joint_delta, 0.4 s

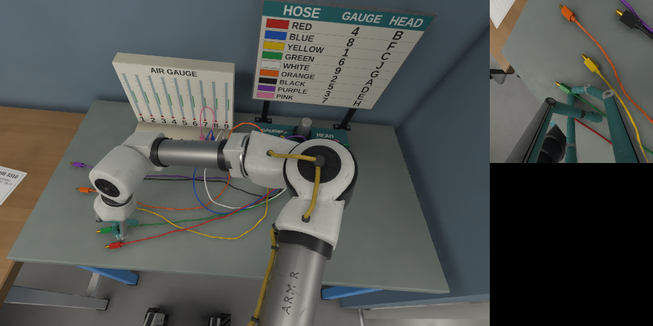R joints 109 20 -110 104 -71 52 -29, 420 141 13, -10 37 -92, 22 -90 -38, 33, tips 0 53 154, 8 2 199, -7 3 199. Torso joints 259. Base. Camera 236 -191 692, 54 -1 -84, 7 -100 6

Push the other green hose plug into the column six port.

R536483518469534573467497t500500500i489502497m513497496 B500500500
